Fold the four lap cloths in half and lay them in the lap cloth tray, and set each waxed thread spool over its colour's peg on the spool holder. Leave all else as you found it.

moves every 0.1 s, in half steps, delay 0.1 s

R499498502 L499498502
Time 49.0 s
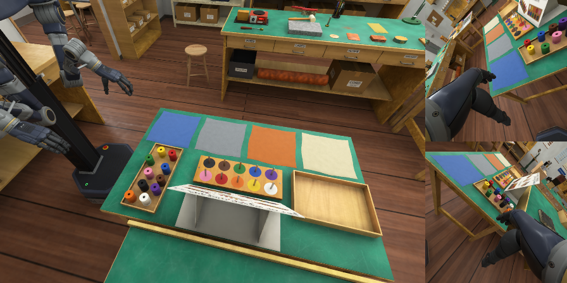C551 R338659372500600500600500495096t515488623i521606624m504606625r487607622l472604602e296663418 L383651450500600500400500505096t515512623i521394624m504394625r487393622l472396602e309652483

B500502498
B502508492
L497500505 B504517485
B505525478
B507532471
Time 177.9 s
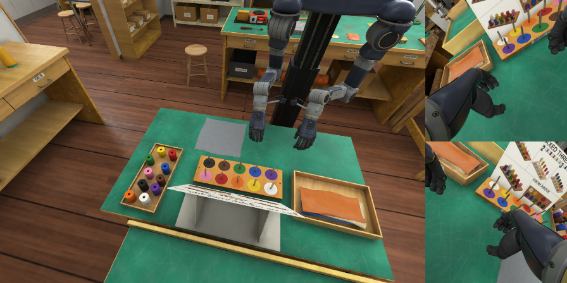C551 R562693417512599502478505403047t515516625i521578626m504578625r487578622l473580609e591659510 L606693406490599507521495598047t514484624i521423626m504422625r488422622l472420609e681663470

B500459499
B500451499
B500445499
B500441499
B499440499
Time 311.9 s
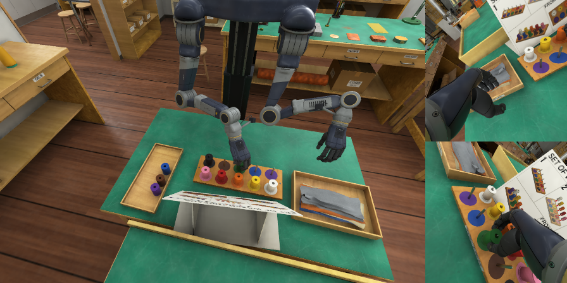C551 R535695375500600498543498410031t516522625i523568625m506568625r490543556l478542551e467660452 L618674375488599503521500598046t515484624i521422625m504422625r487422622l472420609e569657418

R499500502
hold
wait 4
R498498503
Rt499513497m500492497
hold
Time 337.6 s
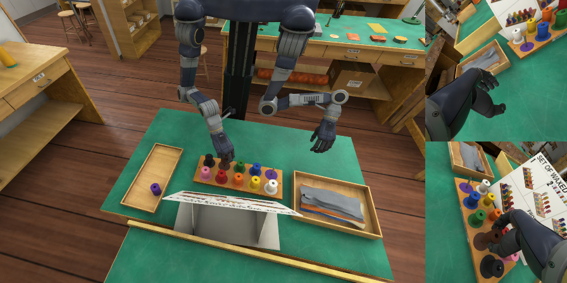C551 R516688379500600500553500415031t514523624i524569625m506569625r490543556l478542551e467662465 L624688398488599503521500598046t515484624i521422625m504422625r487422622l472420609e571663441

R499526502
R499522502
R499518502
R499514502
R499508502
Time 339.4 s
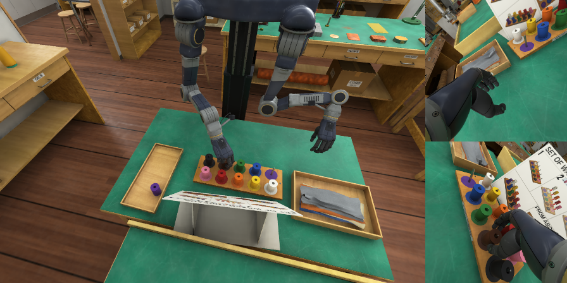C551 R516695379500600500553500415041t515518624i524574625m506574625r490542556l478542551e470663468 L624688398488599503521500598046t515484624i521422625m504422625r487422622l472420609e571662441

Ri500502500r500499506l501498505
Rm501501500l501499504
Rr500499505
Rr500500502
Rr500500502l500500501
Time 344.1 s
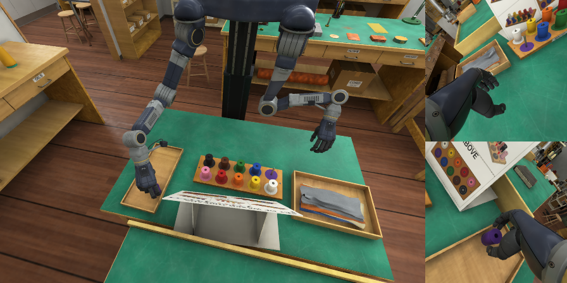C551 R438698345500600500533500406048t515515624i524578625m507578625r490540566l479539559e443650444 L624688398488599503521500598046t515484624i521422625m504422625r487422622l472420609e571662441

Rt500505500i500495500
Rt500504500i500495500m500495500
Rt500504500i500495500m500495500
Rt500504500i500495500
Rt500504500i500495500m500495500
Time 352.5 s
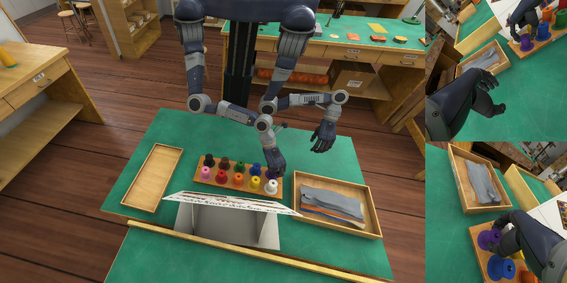C551 R571695366503600500549498413031t515523624i524569625m507569625r490543556l478542551e485646423 L624688398488599503521500598046t515484624i521422625m504422625r487422622l472420609e571663442

hold
Rt501508498i499495499m500497499
Rt500503500i500498500m500499500
Rt500499500i500501500m500501500
Rt500498500i500502500m500502500
Rt500497500i500504500m500503500
Rt500496500i500504500m500504500
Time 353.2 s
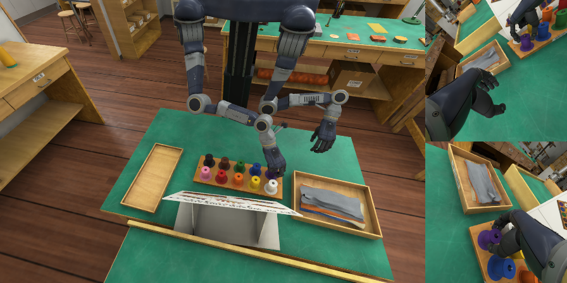C551 R571695366503600500549498413035t515521624i524571625m507571625r490543556l478542551e485646424 L624688398488599503521500598046t515484624i521422625m504422625r487422622l472420609e571663442

Rt500494500i500508500m500508500r500498504l501498502
Rr500499504l500499503
Rr500498507l501498506
Rm499501500r500500504l500499504
Rr500500504
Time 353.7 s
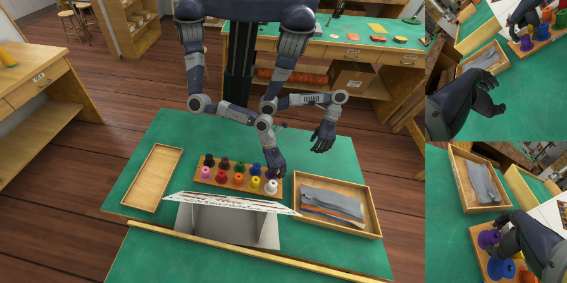C551 R571695366503600500549498413049t515515624i524579625m507579625r490541562l479540556e485646423 L624688398488599503521500598046t515484624i521422625m504422625r487422622l472420609e571663442

Rr500500502l500500502
Rr500500502
hold
Rr500499501l501500501
R499496502r500499501
R499486502l500500501
R498472503
R494458506e495490488
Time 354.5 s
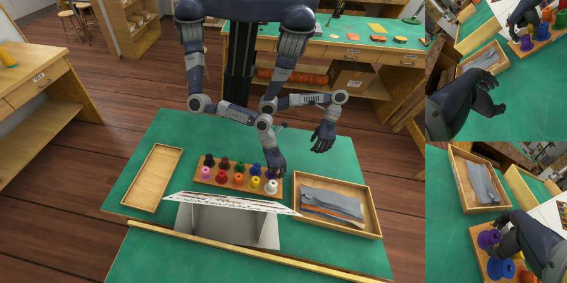C551 R571693366503600500549498413050t515514624i524579625m506579625r490540566l479539559e485646423 L624688398488599503521500598046t515484624i521422625m504422625r487422622l472420609e571663442

R489446512501504503500
R472444525500508504500
R456448537500508504500t500496500i500504500m500504500
R446458545501510503500
R439466550502512501500
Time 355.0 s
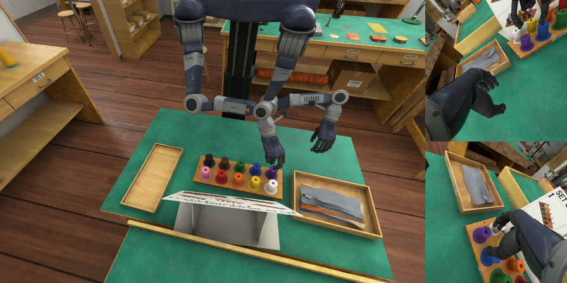C551 R564679372501600499544499410053t515513624i524581625m506581625r490540566l478539559e479648425 L624688398488599503521500598046t515484624i521422625m504422625r487422622l472420609e571662441

R433472551502510501500t500496500i500504500m500504500
R428478553501510503500t500496500e462528545
R428484553501510503500t500494500i500506500m500506500e464530553
R429488554500512500500t500496500i500503500m500503500e472530565
R431490555500512500500t500494500i500506500m500507500
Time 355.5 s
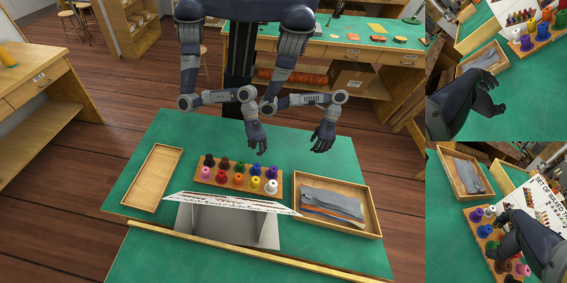C551 R545672386500600499534499406066t515506624i524588626m506587625r490540566l478539559e470657440 L624688398488599503521500598046t515484624i521422625m504422625r487422622l472420609e571663442

R432490553502512501500i500504500m500504500
R432492553501514503500t500493500i500507500m500507500
R432496553501514503500t500496500i500504500m500504500
R434496554502512501500t500493500i500507500m500507500
R438496552500512500500t501496500i500504500m500504500e563494659
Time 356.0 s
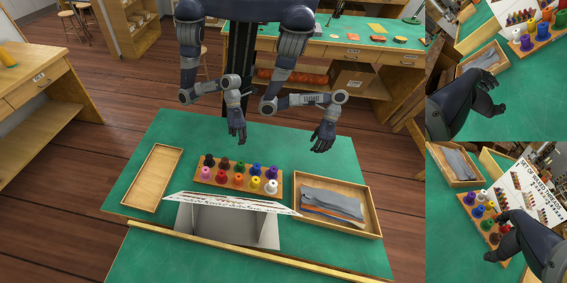C551 R527670400501600500522500402082t514498625i524595626m506595625r490540566l478539559e473663473 L624688398488599503521500598046t515484624i521422625m504422625r487422622l472420609e571663442

R443498546499510502500t501493499i500505500m500507500e553480635
R452500539501508503500t500496500i500503500m500504500e535474599
R465500528501506503500t500494499i500506499m500507500
R476502518499504502500t500496499
R488502509500502500500
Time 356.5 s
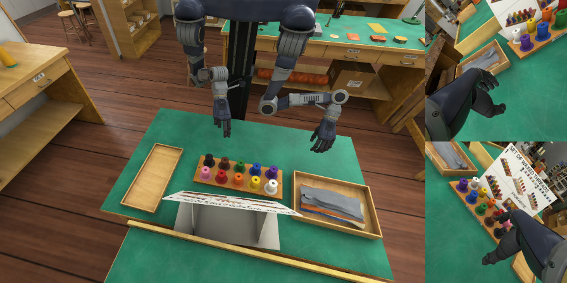C551 R515669410500600500514500401096t515490624i524603625m506603626r490540566l478539559e482658497 L624688398488599503521500598046t515484624i521422625m504422625r487422622l472420609e571662442

hold
hold
hold
hold
hold
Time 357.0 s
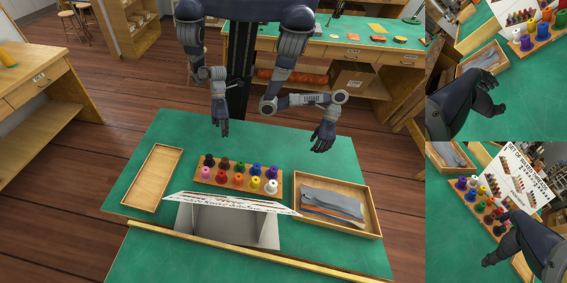C551 R513670411500600500513500401096t515488623i524604625m506606626r490540566l478539559e483657499 L624688398488599503521500598046t515484624i521422625m504422625r487422622l472420609e571662442

hold
hold
hold
hold
hold
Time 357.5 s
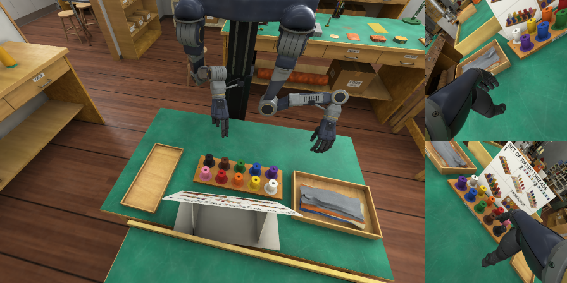C551 R513670411500600500513500401096t515488623i524604625m506606626r490540566l478539559e483657499 L624688398488599503521500598046t515484624i521422625m504422625r487422622l472420609e571662442

done
